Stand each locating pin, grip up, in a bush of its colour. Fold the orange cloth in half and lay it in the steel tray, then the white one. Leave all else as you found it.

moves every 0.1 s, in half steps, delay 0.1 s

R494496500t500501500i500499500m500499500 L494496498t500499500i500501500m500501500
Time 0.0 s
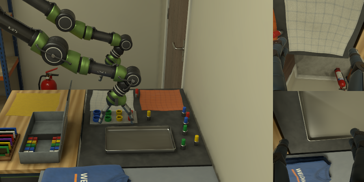C527 R483725609500600500600500507126t500425646i512574647m488574647e419638605 L472730729500600500400500493126t500575645i512426647m488426647e409641720

R508494507505492491500t500503501i500498501m500498501 L508492494497510491500t500497501i500503501m500503501
R530488516512476477500t500511504i500492503m500492503 L530486485493524477500t500489504i500509503m500509503
R552484526519462462500t500504500i500496500m500496500 L552480477487540464500t500495500i500505500m500505500
R569480534522452453500i500497499m500497499 L568476472484550454500t500497499i500504499m500504499
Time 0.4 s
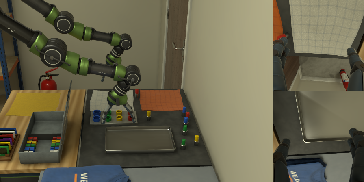C527 R487724611507600504599492515122t500431648i512570648m488570648e418641605 L475729728507600497400507501121t500569648i512431648m488431648e407643720

R562472536524444453500t500499497 L563468468484558454500
R540462537522438459500t500502499i500498499m500498499 L546458463484566459500t500498499i500503499m500503499
R516452535518432466500t500508500i500494500m500494500 L524448460486570466500t500491500i500504500m500504500
R499446534514428471500t500509502i500493501m500493501 L508440456489574471500t500495500i500505500m500505500
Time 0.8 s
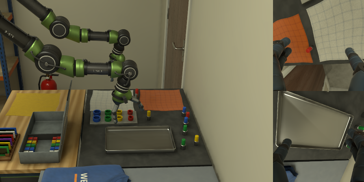C527 R497719617527593524583465542117t500433646i512567647m488567647e412648605 L486723722528594480411533533115t500567646i512435647m488435647e401650718

R485442531509424473500t500502500i500498500m500498500 L493436458492576472500t500490500i500510500m500510500
R474438527506422475500t500503499i500492499m500492499 L482434460496576475500t500496501i500505501m500505501
R459436520502422475500t500508499i500491499m500491499 L470434465499576477500t500486501i500512501m500512501
R449436514499422477500t500510499i500490499m500490499 L460432470503578478500t500496500i500505500m500505500
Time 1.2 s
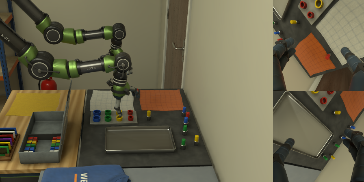C527 R494708624526586543545450574099t500441646i512556647m488556647e401657605 L485711714529588462444548568095t500556647i512444647m488444647e392659716

R439438507494422479500t500511500i500488500m500488500 L448432474507578479500t500492499i500509499m500509499
R432436501490422480500t500502500i500497500m500497500 L439432480511578480500t500499499i500499499m500499499
R426436494487424481500t500512500i500490500m500490500 L431432485515576482500t500491499i500506500m500506500
R419436490484424480500t500504500i500496500m500496500 L425432490518576483500t500498500i500503500m500503500
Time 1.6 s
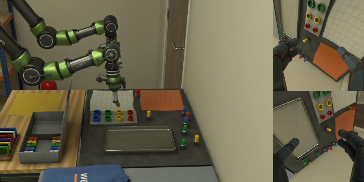C527 R483697624515586549501451587081t500450646i512548647m488548647e392664605 L475699710520587455487548587082t500549646i512450647m488450647e383665714

R411438481479424480500t500511500i500488500m500488500 L417430497522576486500t500491500i500511500m500511500
R404438472475424481500t500504500i500496500m500496500 L410430506525576487500t500489500i500511500m500511500
R401436463470426484500t500513498i500490499m500490499 L403430512529574489500i500511500m500511500
R396434457467428485500t500503500i500497500m500497500 L397432518534572488500
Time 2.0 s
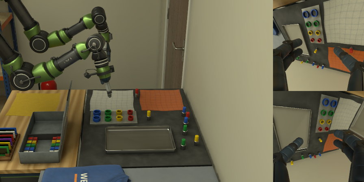C527 R470688621507590542462463585064t500459646i512540647m488540647e384668604 L463689710510591460525536590062t500539646i512460647m488460647e376669713

R393434449463430485500t500509500i500489500m500489500 L393430523535570489500t500491498i500508499m500508499
R390434444460432487500t500504501i500495501m500495501 L389430528539568492500t500496500i500504500m500504500
R387436441459436490500t500505500i500495500m500495500 L388430532540564494500t500495500i500505500m500505500
R388438439460442495500 L385434535540558499500i500505500m500505500
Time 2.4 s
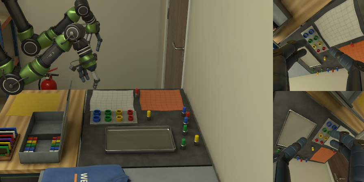C527 R452676612501597523428485568047t500467646i512531647m488531647e372673604 L444677714504597478562515577047t500531645i512467647m488467647e365673711

R400446445463452496500t500510498i500492499m500492499 L396442533535548501500t500488497i500509498m500509498
R420458456471464499500t500503500i500497500m500497500 L415456526529538501500t500499500i500503500m500503500
R446472471481476500500t500508498i500494499m500494499 L444470517518524502500t500491498i500506499m500506499
R472486484t500498501i500501501m500501501 L472486509t500505501i500498501m500498501
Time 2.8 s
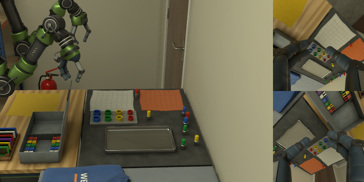C527 R434667602501600502411500546036t500473645i512527646m488527646e362676603 L427667721501600499582500557034t500525645i512474646m488474646e354676711

Ri500501500m500501500 Lt500504501
Rt500496501
hold
Ri500501500m500501500
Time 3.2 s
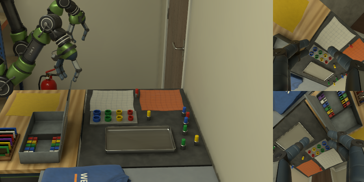C527 R434667601500600500410500544039t500472645i512527646m488527646e361676603 L426667721500600500583500556039t500529645i512472647m488472647e354676711

hold
hold
R496498501 L494498498
R496498501 L494498498
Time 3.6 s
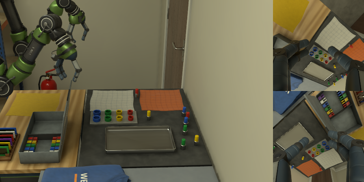C527 R433667601500600500410500544040t500471645i512528646m488528646e361676603 L426667721500600500583500556039t500529645i512472647m488472647e354676711

L494498498500502500500
L496498501
hold
hold
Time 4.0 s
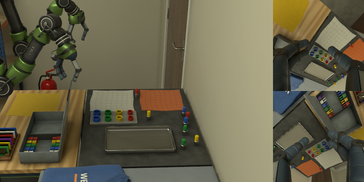C527 R433667601500600500410500544040t500471645i512528646m488528646e361676603 L425666721500600500583500555039t500529645i512472647m488472647e354676711

hold
B499500500
B493500498
B483500495
B471500492
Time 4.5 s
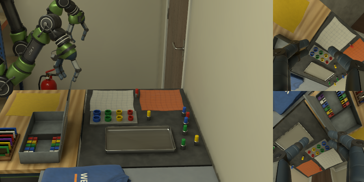C527 R432667601500600500410500544040t500471645i512528646m488528646e360676602 L425667721500600500583500555039t500529645i512472647m488472647e353676711

B460500489
B451500486
B444500484
B439500482
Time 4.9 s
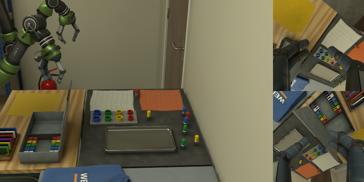C527 R414666596500600500412500547040t500471645i512528646m488528646e342676600 L410666716500600500585500552039t500529645i512472647m488472647e338676708

B436500481
B434501481
B435501482
B439500482
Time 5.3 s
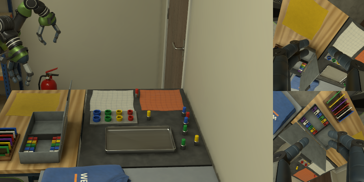C527 R379667589500600501415500553040t500471645i512528646m488528646e304676597 L383666709500600500588500547039t500529645i512472647m488472647e308676705

B444500484
B451500486
B459500488
B470500491
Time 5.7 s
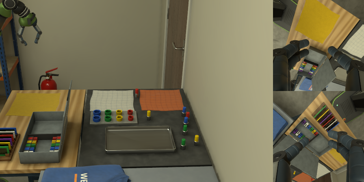C527 R354666585500600501417500556040t500471645i512528646m488528646e284676596 L363666705500600500590500543039t500529645i512472647m488472647e292676705

B481500495
B492500498
B497504498
B497511495
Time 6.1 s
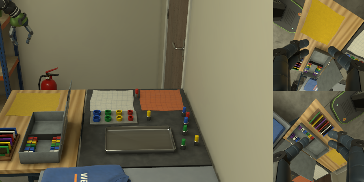C527 R343666584501600500418500558040t500471645i512528646m488528646e274676596 L354666703501600500591500541039t500529645i512472647m488472647e284676704

B494518491
R492496509498500500500 B491526488
B488533485
R491494509 B486540482
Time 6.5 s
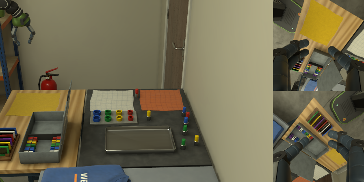C527 R342667588500600501420499560040t500471645i512528646m488528646e271676603 L356667707500600500592500539039t500529645i512472647m488472647e283676711

B484546479
B483551476
B481555473
R500500502 B480559472
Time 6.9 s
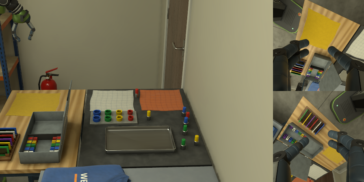C527 R330666605500600500424500565040t500471645i512528646m488528646e260676627 L353666722500600500595500532039t500529645i512472647m488472647e282676733

B479563471
B478566470
B478567469
B478567468
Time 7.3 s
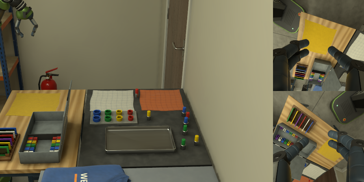C527 R321667622500600500430500571040t500471645i512528646m488528646e253676647 L352666738500600500597500525039t500529645i512472647m488472647e282676752

B478567468
B478566469
B478563471
B479560472
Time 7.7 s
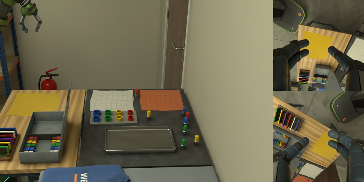C527 R310667648500600500438500578040t500471645i512528646m488528646e245676683 L354667760500600500599500514039t500529645i512472647m488472647e286676783

B481557473
B483552476
B484546479
B486541481
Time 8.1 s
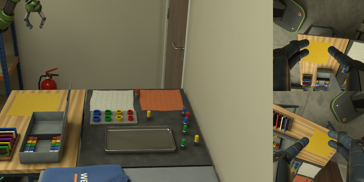C527 R304666668500600500444500583040t500471645i512528646m488528646e242676706 L356666776500600500600500507039t500529645i512472647m488472647e290676803

L497498495 B488535483
B490527487
B493519491
B496512494
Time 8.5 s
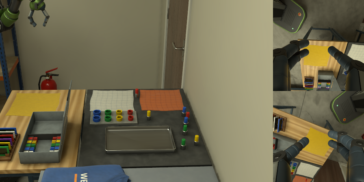C527 R301666679500600500448500585040t500471645i512528646m488528646e240676719 L358667785500600499600500502039t500529645i512472647m488472647e293676814

B498506497
B500503498
B501505496
B502509493
